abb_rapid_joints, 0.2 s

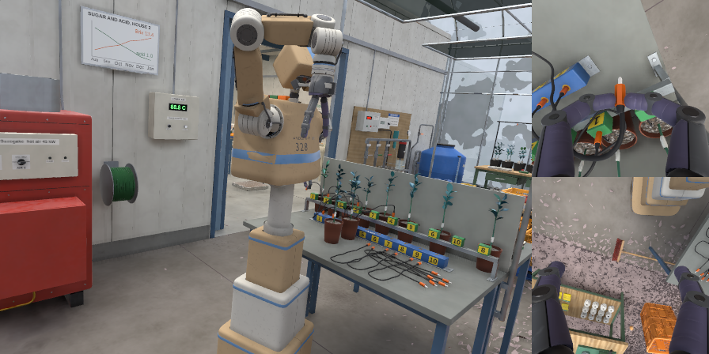R joints -5 146 32 109 -84 59 42, 273 -364 582, 0 0 -100, 0 100 0, 126, tips 0 -74 146, 0 74 147. L joints -67 70 -85 34 69 10 77, -195 722 174, 9 9 -99, -71 70 1, 7, tips 0 12 129, 0 -12 131. Torso joints 678. Base. Camera 648 -1255 625, -49 85 -18, 85 52 9
T_ROB_R: MoveAbsJ [-4.5,146.4,32.0,108.9,-83.5,59.3,42.3], vmax, fine, tool0;
T_ROB_R: g_MoveTo 126.1;
T_ROB_R: Set_thumb [0.0,-74.4,146.1];
T_ROB_R: Set_index [0.0,73.6,146.7];
T_ROB_L: MoveAbsJ [-67.1,69.6,-84.9,34.2,69.1,9.6,77.2], vmax, fine, tool0;
T_ROB_L: g_MoveTo 7.0;
T_ROB_L: Set_thumb [0.0,11.9,129.2];
T_ROB_L: Set_index [0.0,-11.7,131.1];
Set_torso [678.0];
Set_base [0.0,0.0,0.0];

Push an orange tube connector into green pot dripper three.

T_ROB_R: MoveAbsJ [-4.6,146.3,32.2,109.1,-83.4,59.1,42.7], vmax, fine, tool0;
T_ROB_L: MoveAbsJ [-65.1,68.6,-91.2,34.9,69.4,-6.0,91.2], vmax, fine, tool0;
T_ROB_L: g_MoveTo 0.0;
T_ROB_L: Set_thumb [0.0,-8.6,114.3];
T_ROB_L: Set_index [0.0,21.3,100.1];
Set_torso [679.2];
